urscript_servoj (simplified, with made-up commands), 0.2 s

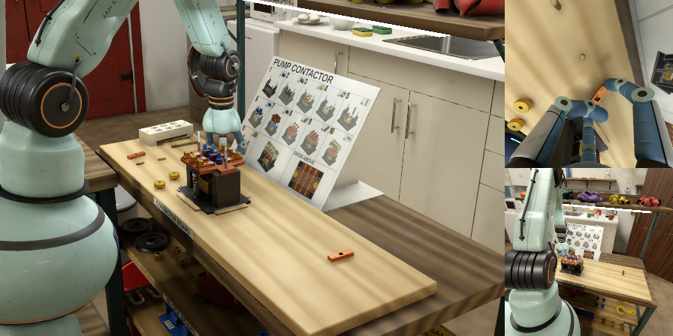R joints -18 30 115 -4 28 77, 409 141 46, 0 1 -100, 57 -82 0, 45, tips 0 19 115, 31 17 148, -32 17 148. Torso joints 282. Base. Camera -238 -1069 589, 48 79 -37, 86 -52 0
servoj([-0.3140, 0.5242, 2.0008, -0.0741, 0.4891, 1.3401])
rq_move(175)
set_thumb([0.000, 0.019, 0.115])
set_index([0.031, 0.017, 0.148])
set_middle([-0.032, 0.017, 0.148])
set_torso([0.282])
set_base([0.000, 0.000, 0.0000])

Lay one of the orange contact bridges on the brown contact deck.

servoj([-0.3159, 0.4534, 2.0014, -0.0653, 0.5590, 1.3321])
rq_move(202)
set_index([0.027, 0.017, 0.147])
set_middle([-0.028, 0.016, 0.147])
